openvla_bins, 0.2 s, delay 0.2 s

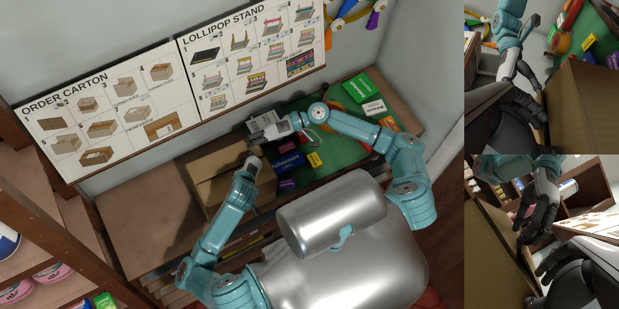R 75 -38 1624, -62 32 72, -73 12 -68, 31, tips 14 25 124, 21 73 125, 4 69 125. L 31 47 1570, -34 5 94, -57 78 -25, 36, tips 13 -21 124, 21 -73 125, 4 -71 125. Base. Camera 1648, -5 -43 -90

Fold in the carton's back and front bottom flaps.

128 128 128 128 128 128 37 128 126 129 128 129 129 128 129 129 129 128 132 128 127 125 78 128 131 128 128 128 128 128 128 129 128 128 128
